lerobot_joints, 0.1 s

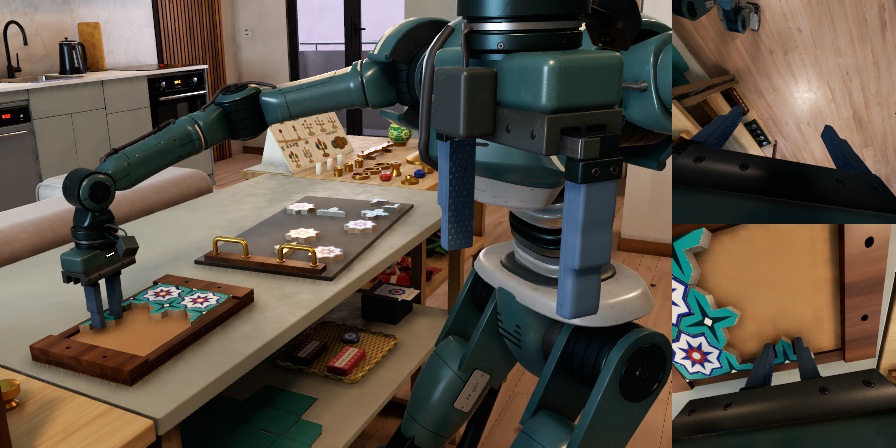R joints 77 33 -96 57 88 -74 71, 581 -278 32, 0 1 -100, 73 69 0, 29. L joints 2 109 12 100 111 -100 13, 358 472 339, 0 0 -100, 0 100 0, 110. Torso joints 390. Base. Camera 589 792 479, -34 -89 -29, -93 36 -3
{"right_j1.pos": 77.5, "right_j2.pos": 33.4, "right_j3.pos": -95.9, "right_j4.pos": 57.4, "right_j5.pos": 88.4, "right_j6.pos": -73.7, "right_j7.pos": 71.5, "right_grip.pos": 26, "left_j1.pos": 1.6, "left_j2.pos": 108.7, "left_j3.pos": 12.1, "left_j4.pos": 99.7, "left_j5.pos": 111.0, "left_j6.pos": -99.7, "left_j7.pos": 13.3, "left_grip.pos": 100, "t1.pos": 390.3, "forward.pos": 0.0, "left.pos": 0.0, "turn_left.pos": 0.0}

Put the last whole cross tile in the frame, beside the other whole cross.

{"right_j1.pos": 78.2, "right_j2.pos": 33.9, "right_j3.pos": -95.7, "right_j4.pos": 58.5, "right_j5.pos": 88.3, "right_j6.pos": -74.6, "right_j7.pos": 72.0, "right_grip.pos": 33, "left_j1.pos": 1.7, "left_j2.pos": 108.6, "left_j3.pos": 12.1, "left_j4.pos": 99.8, "left_j5.pos": 111.0, "left_j6.pos": -99.8, "left_j7.pos": 13.3, "left_grip.pos": 100, "t1.pos": 390.4, "forward.pos": -0.1, "left.pos": -0.1, "turn_left.pos": 0.0}
